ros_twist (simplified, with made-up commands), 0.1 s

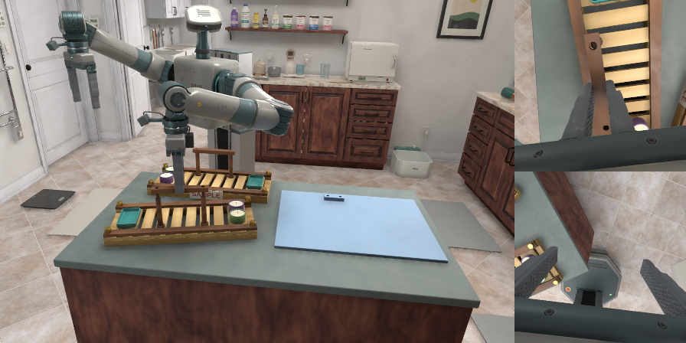R 603 1 318, 0 0 -100, 0 -100 0, 128. L 611 520 162, 0 0 -100, -66 -75 0, 19. Base. Camera 1192 1304 636, -70 -59 -40, -66 75 2

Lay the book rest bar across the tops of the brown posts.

right_twist: {linear: {x: 0.000, y: 0.000, z: 0.000}, angular: {x: 0.00, y: 0.00, z: 0.00}}
right_gripper: {position: 0.128}
left_twist: {linear: {x: -0.001, y: 0.000, z: -0.017}, angular: {x: 0.00, y: 0.00, z: 0.00}}
left_gripper: {position: 0.000}
cmd_vel: {linear: {x: 0.000, y: 0.000}, angular: {z: 0.00}}
